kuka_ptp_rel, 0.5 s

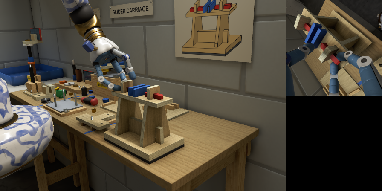R joints 47 20 63 134 113 -61 140, 411 -90 163, 16 -56 -81, -14 80 -58, 39, tips 0 -52 146, 12 8 146, -15 8 146. Torso joints 517. Base. Camera 35 -722 331, 56 78 -27, 81 -59 -5

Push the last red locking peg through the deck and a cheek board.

PTP_REL {A1 3.04, A2 -4.66, A3 2.92, A4 -1.28, A5 5.47, A6 0.48, A7 -5.52}
GRIP(49.2)
SET_thumb({thumb_x 0.0, thumb_y -3.9, thumb_z 0.0})
SET_index({index_x 5.5, index_y 2.8, index_z -0.6})
SET_middle({middle_x -6.5, middle_y 2.9, middle_z -0.3})
